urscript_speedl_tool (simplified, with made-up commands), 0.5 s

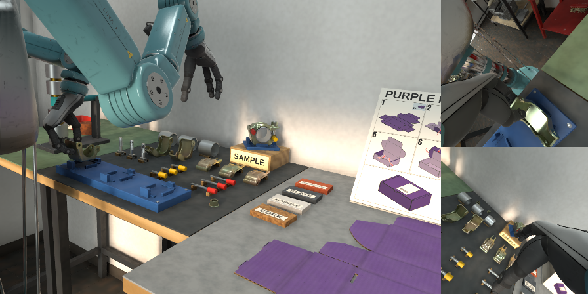R -45 112 924, 0 100 0, 58 0 82, 96, tips 15 -12 123, 21 106 124, 4 106 125. L -363 263 906, 28 94 17, 59 -31 74, 7, tips 17 -30 124, 21 -53 126, 5 -51 124. Base. Camera 335, 1 25 97, 100 -6 0

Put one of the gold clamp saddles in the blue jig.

right: speedl(in_tool([0.000, 0.000, 0.000, 0.00, 0.00, 0.00]), a=5)
right: rq_move(0)
right: set_thumb([0.000, 0.000, 0.000])
right: set_index([0.000, 0.000, 0.000])
right: set_middle([0.000, 0.000, 0.000])
left: speedl(in_tool([-0.006, -0.003, 0.004, -0.02, 0.03, -0.20]), a=5)
left: rq_move(255)
left: set_thumb([-0.003, 0.010, 0.005])
left: set_index([0.001, -0.003, 0.003])
left: set_middle([0.000, -0.004, 0.003])
set_base([0.000, 0.000, 0.000])
